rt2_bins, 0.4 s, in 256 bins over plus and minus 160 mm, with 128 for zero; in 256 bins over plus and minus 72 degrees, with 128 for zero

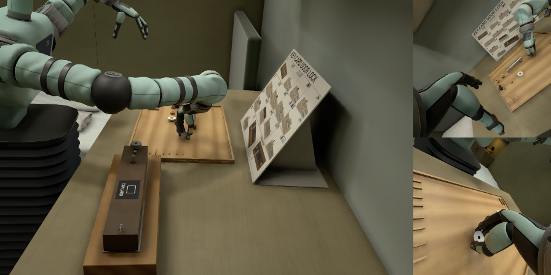R 558 -143 844, -2 0 -100, -48 88 1, 18, tips 13 22 104, 20 52 105, 5 54 105. L 384 132 1084, 0 0 -100, -100 0 0, 81, tips 13 10 103, 18 -89 104, 3 -90 105. Base. Camera 474 -1218 1327, 13 90 -41, 99 -12 5

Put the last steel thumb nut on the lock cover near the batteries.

0 128 128 147 128 128 128 245 128 128 128 128 128 128 128 128 128 128 128 128 128 128 128 0 128 128 128 128 128 128 128 128 128 128 128 128
